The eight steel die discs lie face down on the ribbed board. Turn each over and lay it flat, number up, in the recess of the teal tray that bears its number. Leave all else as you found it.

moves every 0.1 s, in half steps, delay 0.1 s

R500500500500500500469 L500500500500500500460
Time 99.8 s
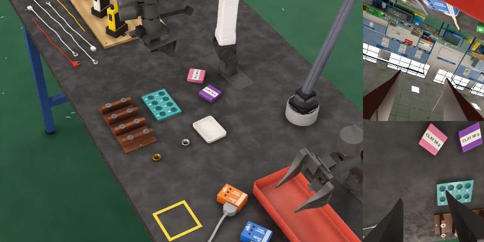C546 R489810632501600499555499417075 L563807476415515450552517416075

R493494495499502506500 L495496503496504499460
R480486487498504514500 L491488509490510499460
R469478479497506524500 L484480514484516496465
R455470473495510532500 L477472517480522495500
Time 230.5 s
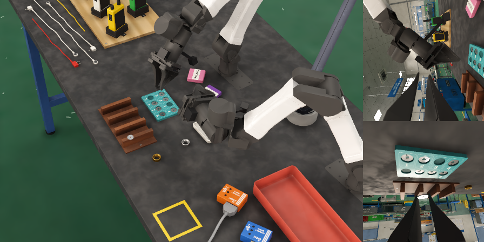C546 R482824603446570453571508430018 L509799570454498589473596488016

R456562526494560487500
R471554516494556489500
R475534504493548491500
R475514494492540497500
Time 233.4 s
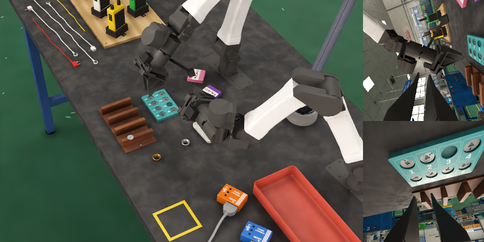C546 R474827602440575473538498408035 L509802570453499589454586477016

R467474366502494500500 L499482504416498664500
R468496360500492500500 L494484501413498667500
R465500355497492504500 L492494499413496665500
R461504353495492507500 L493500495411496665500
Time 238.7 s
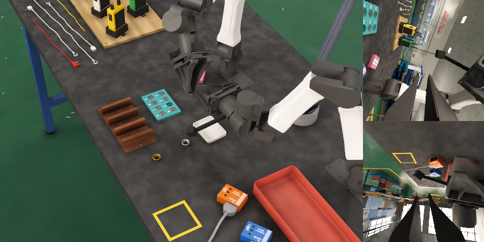C546 R508786554515562423588528539018 L509799570453499588489401493016

R482514554521462511500 L502512502481498534500
R476518569524456516500 L503512505476498541500
R478524582525450522500 L503514505473498547500
R483532590527448524500 L505516505473498549500
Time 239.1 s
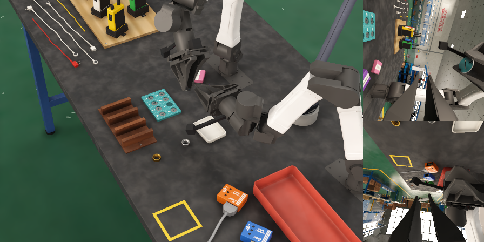C546 R504786559520568430580530552018 L509798570453498588501400499016

R502544595531446525500 L509520509476502543500
R521554590533448525500 L512522512481506536500
R539556566533452523500 L512520512
R552556542530460518500
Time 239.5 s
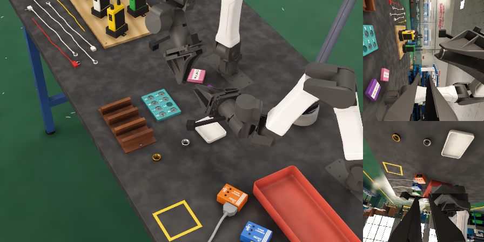C546 R502790570525578442564531570018 L509799571453499588519402509016

R550536517520472515500
R541510496506484513500
R521496493499494510500
hold
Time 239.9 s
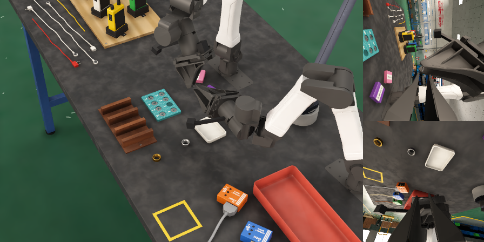C546 R509797573530585457550525583018 L509799571454499589525404512016

hold
hold
hold
hold
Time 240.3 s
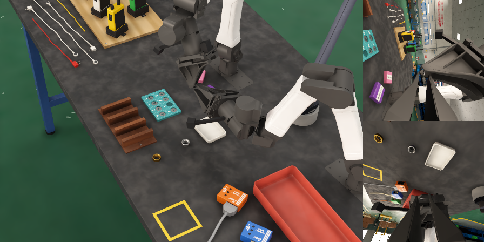C546 R510796573528585456549527583018 L509799571454499589526404512016

L511516508498504502484
hold
hold
hold
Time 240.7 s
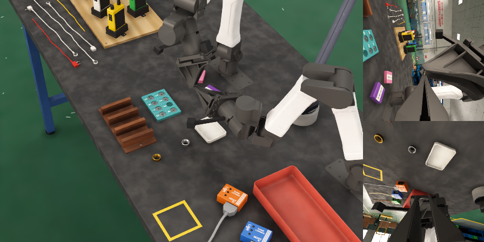C546 R510796572528585456549527583018 L509799571454499589526404512000

R502500502497502504516 L509516507
hold
hold
hold
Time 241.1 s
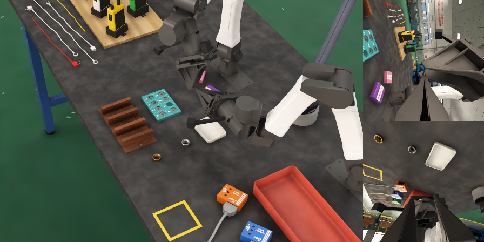C546 R510796573528585456549527583034 L509799571454499589526404512000

R500494502
R493486505497500506500
R487478508495502505500 L507514505498504500500
R480476509492512503500 L500506498505502491500
R478478509486522498500 L493498491514500476500
R476480511483534493500 L491496491533502440500
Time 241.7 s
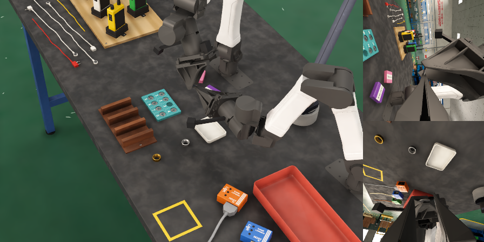C546 R509796573527585455550527582034 L509799571454499589526404512000

R478484513477544491500 L493496493553502403500
R486492516477550489500 L495492495567504370500
R489496521478552487500 L495482495578504352500
R491494521477554489500 L495472495584504340500
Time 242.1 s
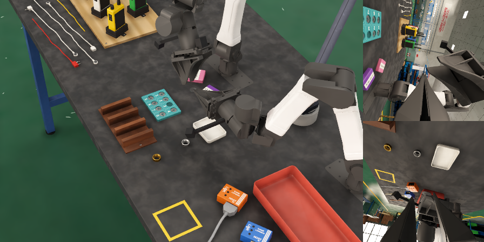C546 R506795576520581445565531570034 L509802570454499589489401493000

R495492520477556493500 L498478498587504335500
R502494516479556493500 L504490499588506327500
R508496511479558495500 L510498503588506323500
R512498504480558495500 L514500504589508321500
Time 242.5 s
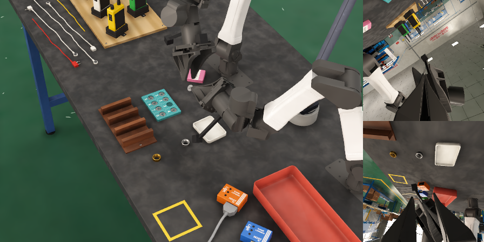C546 R506795580511576436578533553034 L506799570453497588439429465000

R515498496479558495500 L514500504591508319500
R516498486479558495500 L514508504589508317500
R513494480477558495500 L514522504589510317500
R506492473477560493500 L514524504584510324500
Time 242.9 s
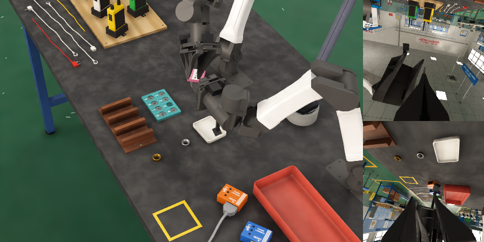C546 R511795581497570429589534530034 L507796570453495588412512454000

R500490470477560493500 L512518504578510340500
R495490467477558493500 L510506503566508366500
R493490467477556493500 L506494501554506393500
R492498469481550493500 L502488500542504421500
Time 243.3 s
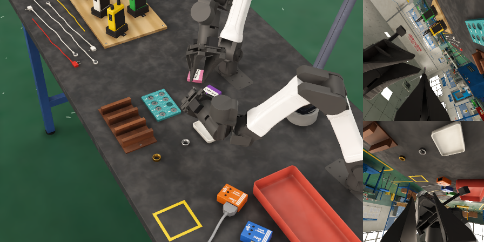C546 R513795577484565426594533508034 L508801570453499588444578472000

R494502471485542494500 L498486498532504444500
R492490471486530496500 L494488497524502463500
R490478472488518498500 L495492495516502474500
R489478478
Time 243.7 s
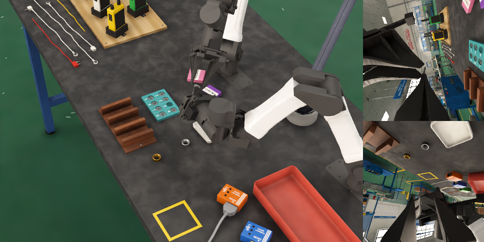C546 R514794574473561425595530491034 L509799571454499589468593485000

R492476483492506501500
hold
hold
hold
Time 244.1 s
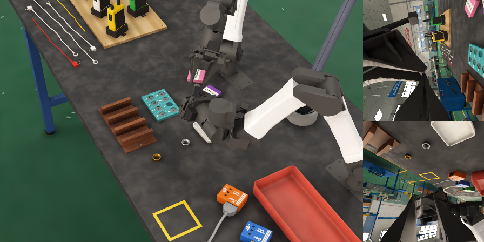C546 R513794573472561426595530488034 L510799571454499589472595487000

hold
R496480487493502503482
hold
hold
R494480489493502503500
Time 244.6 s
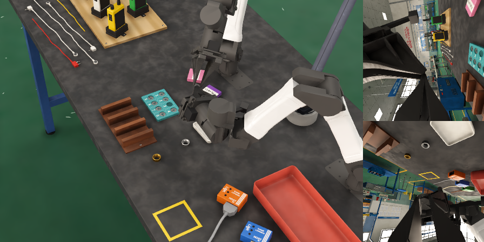C546 R513794572472561426595529489018 L509799571454498589473595487000

hold
R496480489493502503497
hold
hold
L495502495502502500516
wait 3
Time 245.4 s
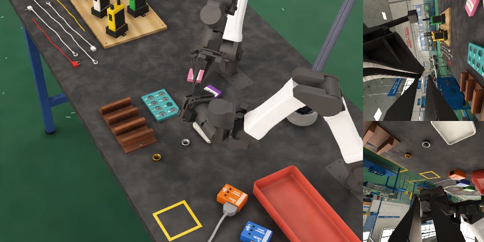C546 R513793572472560425595530488018 L509799570453499589473596488016

R499494506498500500500
R506514531505498497500
R506534555505502493500
R501550577504510488500
R487568587502524484500
R473576577499534480500
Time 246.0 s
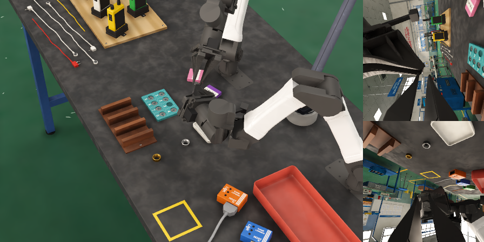C546 R513794576471560425595528486018 L509799570454498589473596488016

R459576559495540477500
R449576543491544478500
R441574530487546480500
R438576523486546482500
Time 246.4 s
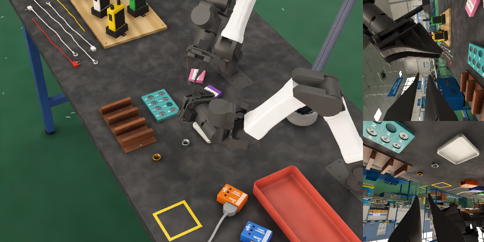C546 R507806588463564433593521469018 L509799570454498589473596488016

R434582523486548482500
R430594522491552480500
R434596523493554481500
R442588524495556481500
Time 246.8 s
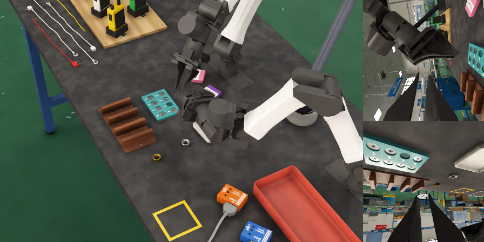C546 R498818593454567441585513449018 L509799570454498589473596488016

R453574519494556483500
R466562513494556485500
R473544502494550487500
R477526491493542491500
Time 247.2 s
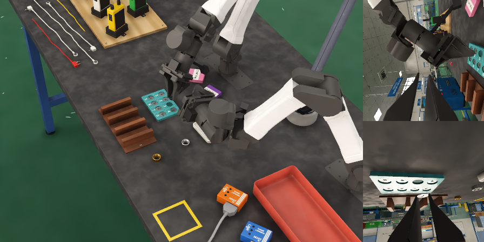C546 R493830597451572452574506433018 L509799570454498589473596488016

R480508487493532495500
R482498485
hold
hold
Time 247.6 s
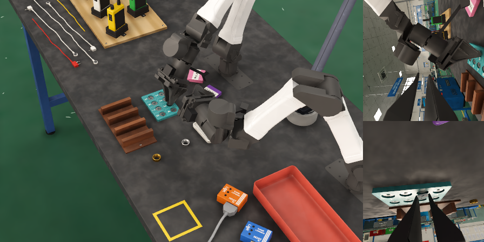C546 R491835597448576461561501420018 L509799570454498589473596488016

hold
hold
hold
R488484486495502503508
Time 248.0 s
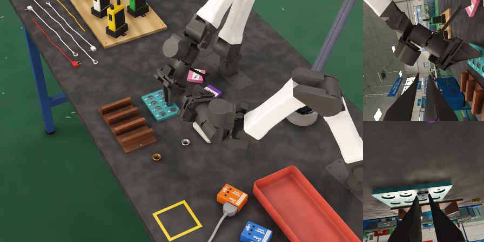C546 R491835597447575462558500419018 L509799570454498589473596488016

hold
hold
R488486486
R499478496500502500500
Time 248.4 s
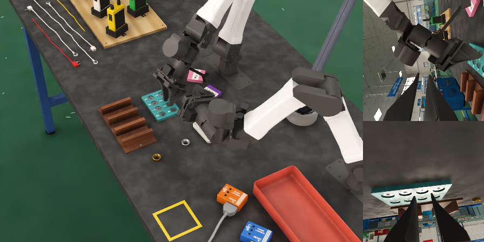C546 R491835597446575461558500419026 L509799570454498589473596488016

R512460512505502495500
R523432522507502493500
R528402526
R523388520502502500524
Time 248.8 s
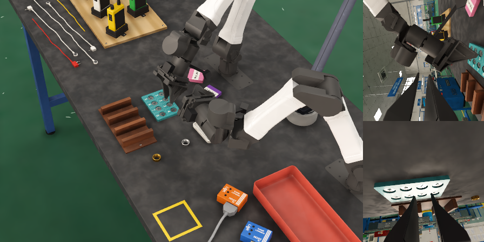C546 R491831597447576462558500419026 L509799570454498589473596488016

R516398512498502502500
R513428508500502502500
R513464510
hold
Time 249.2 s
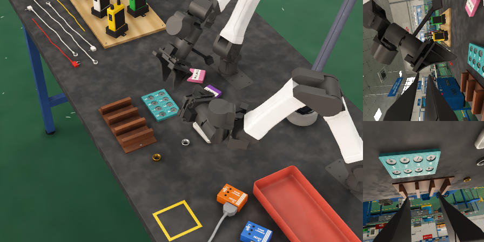C546 R492816598444573460558500419050 L509799570454498589473596488016

R509492507
hold
hold
R500486498498502502500
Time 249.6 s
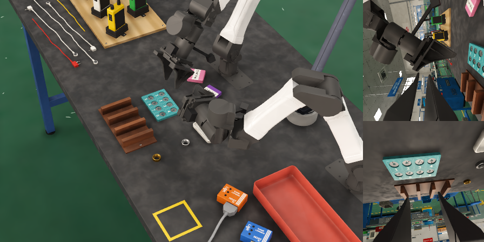C546 R493816599446575462558500419050 L509799570454498589473596488016

hold
hold
hold
hold
